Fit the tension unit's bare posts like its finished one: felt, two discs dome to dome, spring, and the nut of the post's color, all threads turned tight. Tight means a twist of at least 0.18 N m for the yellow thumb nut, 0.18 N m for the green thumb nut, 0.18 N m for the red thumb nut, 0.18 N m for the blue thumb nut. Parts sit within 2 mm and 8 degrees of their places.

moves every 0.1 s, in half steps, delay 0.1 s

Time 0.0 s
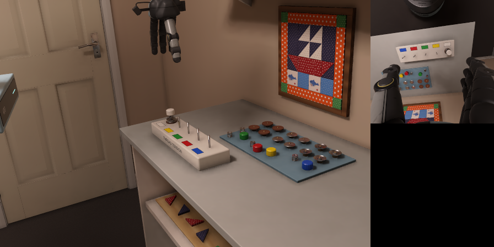C520 R483554568500600500472500596152t500408676i530590678m500590678r470590678e404422511

hold
Ri500503499r500503499
Ri500513494r500513494
Ri500521490r500521490
Ri500528482r500528482
Ri500521485r500521485
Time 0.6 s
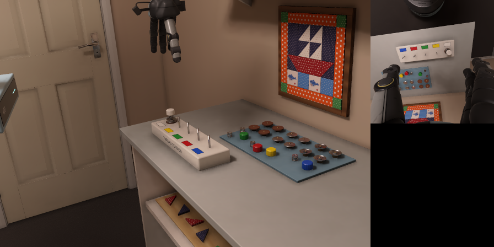C520 R483554568500600500472500596152t500408676i530611668m500590678r470611668e404422511

Ri500512490r500512490
hold
Ri500508494r500508494
Ri500507494r500507494
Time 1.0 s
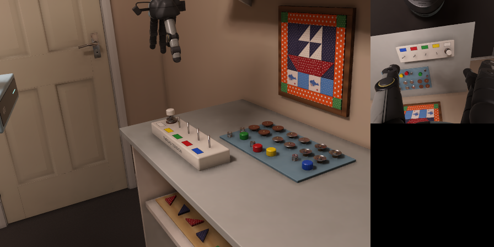C520 R483554568500600500472500596152t500407676i530618663m500590678r470618663e404422511

R500498500t500504500m500497500
R500496500t500507500m500493500
Rt500510500m500490500
Rt500511500m500489500
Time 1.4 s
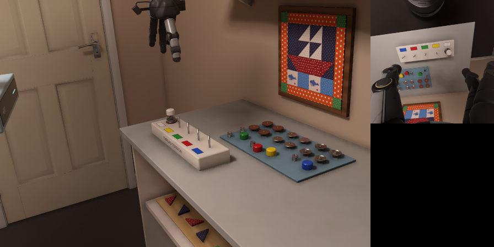C520 R483553568500600500472500596146t500414676i530625657m500583679r470625657e404422511

Rt500510499m500489499
Rt500508499m500489499
Rt500507499m500490499
Rt500506500m500490500 B505500498
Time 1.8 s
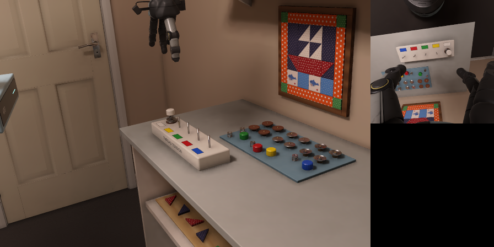C520 R483553568500600500472500596121t500425676i530625657m500569678r470625657e404422511

Rt500507500m500489500 B518500493
Rt500507500m500488500 B534500486
Rt500508500m500488500 B546499480
Rt500509500m500488500 B552499477
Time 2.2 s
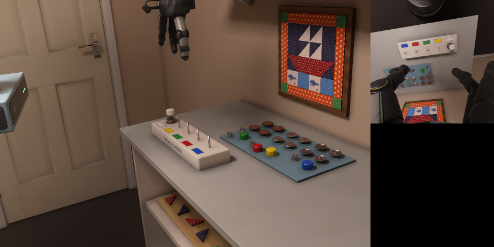C520 R498553566500600500475500597101t500432676i530625657m500556678r470625657e416422512

R501498498t500509500m500488498 B550499479
R498498501t500509500m500488492 B541499484
Rt500509500m500488488 B527500489
Rt500509500m500489485
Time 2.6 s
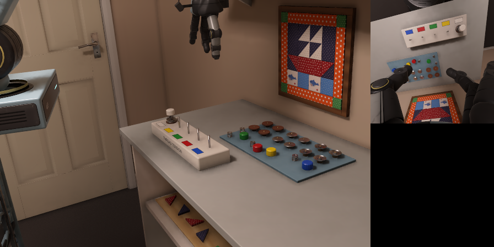C520 R518554562500600500480500598079t500440676i530625657m500543673r470625657e432422512

R496498499t500510500m500496493
Rt500510497m500497494
Rt500511492
Rt500511487
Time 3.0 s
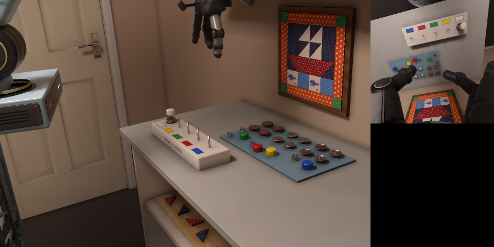C520 R519553562500600500480500598058t500453674i530625657m500534661r470625657e435422512

Rt500511484
Rt500509494i500499500m500495498r500499500
Rt500497503i500500499m500500499r500500499
Rt500497501i500501499m500501500r500501499
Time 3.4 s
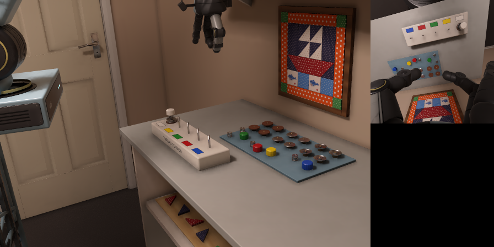C520 R519553562500600500480500598044t500464662i530623658m500532659r470623658e435422512

Rt500500496m500502501
Rt500505498i500498502m500493498r500498502
Rt500500498i500499501m500501500r500499501
R499504498t500500499
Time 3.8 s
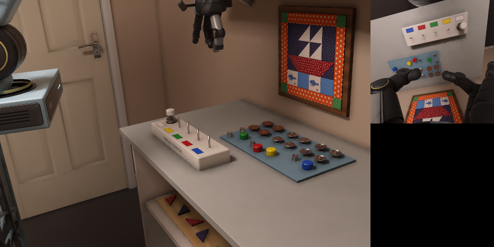C520 R519553562500600500480500598043t500464661i530624658m500530659r470624658e435422512

R497508499499500503500t500500497i500501499r500501499
R495512498497498503500m500502501
R493518498497498503500e514508497
R492524496495498504500e521510494
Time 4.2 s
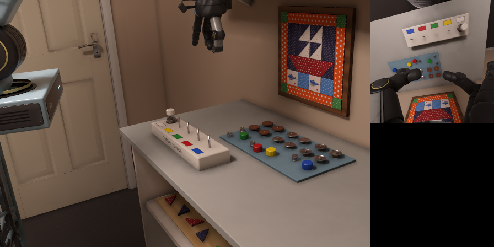C520 R518556562498600498479501598047t500464658i530624657m500534660r470624657e436423512

R492528494496498506500e526512495
R490530495494498506500e527514497
R485534495494498506500e528518496
R485538495493498509500e532520495
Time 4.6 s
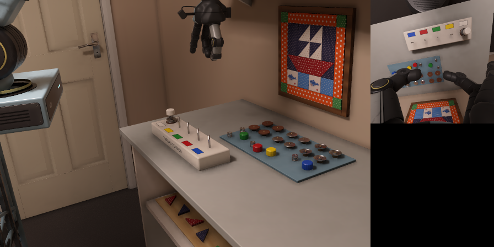C520 R515562561494600494478504597047t500464658i530625657m500534660r470625657e442426512

R485540493493496509500e538522493
R485544493493496509500e539524490
R482544492493496509500e541528490
R480546492493496509500e544530486
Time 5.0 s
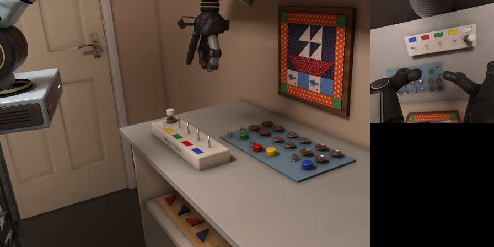C520 R512571559488599488475508596047t500464658i530625657m500534660r470625657e450431510

R481546494492496507500e545532484
R480546492492496507500e546536481
R480546492493494509500e548538479
R483544493494494508500e549540476
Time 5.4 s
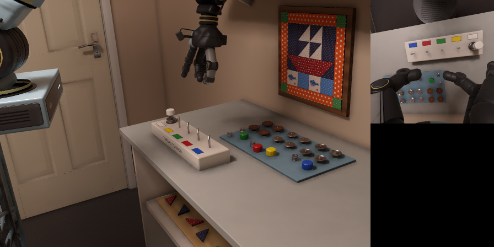C520 R507581557482597482471512595047t500464658i530625657m500534660r470625657e460438506

R483542495494494506500e548544474
R483542495494494506500e547546472
R484540497496496506500e546548469
R487538500498496505500e545548465
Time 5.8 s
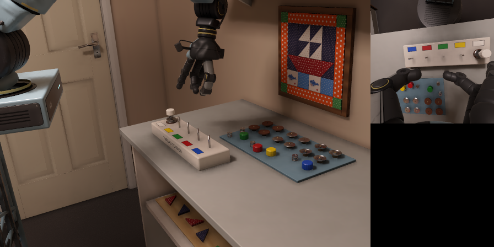C520 R504590557479595477466515593047t500464658i530625657m500534660r470625657e470448500

R489534500499496503500e544550463
R490532501498496501500e541552460
R492528503500496500500e538554459
R495526504502496499500e536554457
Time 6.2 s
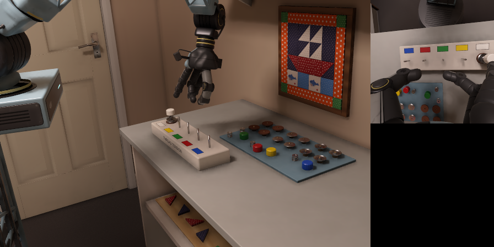C520 R502597557478594475463515592047t500464658i530625657m500534660r470625657e479459492

R498522507504498499500e535554456
R500520506504498499500e533556454
R505516507505500496500e528556454
R507514508504500494500e524556453
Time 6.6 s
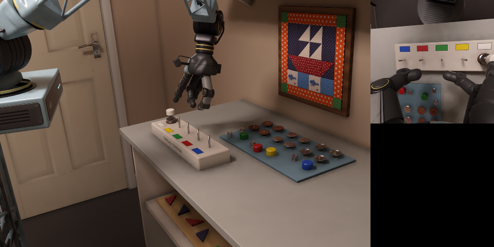C520 R502601558480595478463514592047t500464658i530625657m500534660r470625657e486470483

R510510509506502494500e522556454
R513506508506502494500e519556453
R516502509508502493500e517554453
R518502508508504493500e514552455
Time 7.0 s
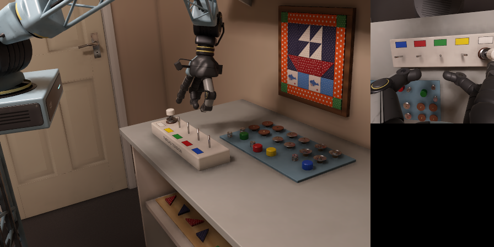C520 R505603560484597482464511593047t500464658i530625657m500534660r470625657e490482473

R520498508509506490500e510550456
R519496506507506491500e508548457
R518494504507506491500e507546459
R521494505508506493500e504542464
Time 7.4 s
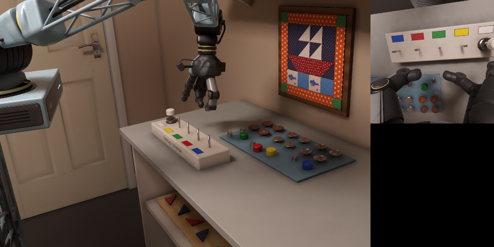C520 R509602562490599489469508595047t500464658i530625657m500534660r470625657e492492465

R522492503508506493500e502540465
R522490501508508493500e501538466
R520490501507508491500e499534468
R517492500506506492500e499530473
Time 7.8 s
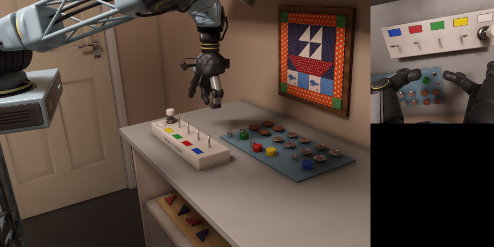C520 R513600563494600494474504596047t500464658i530625657m500534660r470625657e492499459

R516490498506506494500e498528477
R516492498505506496500e499526479
R515492499504504494500e499520485
R510494499502504495500e499518485
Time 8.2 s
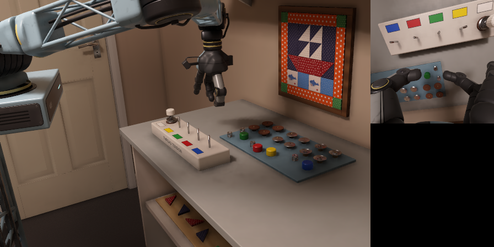C520 R517598562498600498479501598047t500464658i530625657m500534660r470625657e492506454

R508494499503504497500e499512492
Re500508494
R502500499
hold
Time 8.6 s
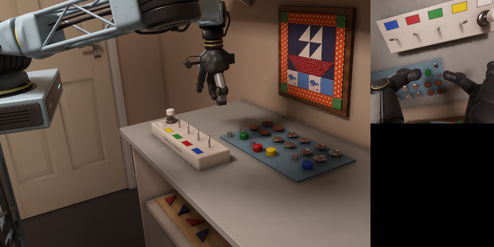C520 R519598562500600500480500598047t500464658i530625657m500534660r470625657e492508452

hold
hold
R518506504500502500500
R539514509500504500500e509512518
R569526516500510500500e516524533
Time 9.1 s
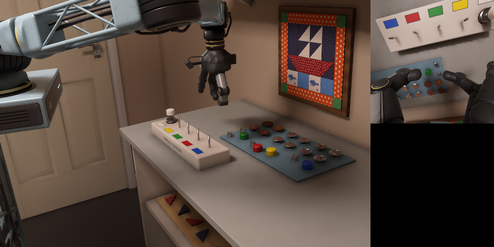C520 R522599563500600500482500598047t500464658i530625657m500534660r470625657e493509454

R593534522500516500500e521536541
R609538525501520497500e523536553
R616542527501522497500e523538560
R618540526501524497500e524542566
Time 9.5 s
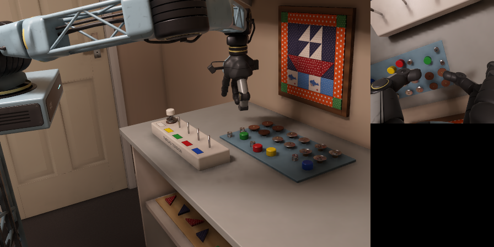C520 R544607568499600500495500600047t500464658i530625657m500534660r470625657e497517465

R613536525499522498500e520540569
R599532522499518496500e518534568
R581528520501514496500
R562522514501510496500
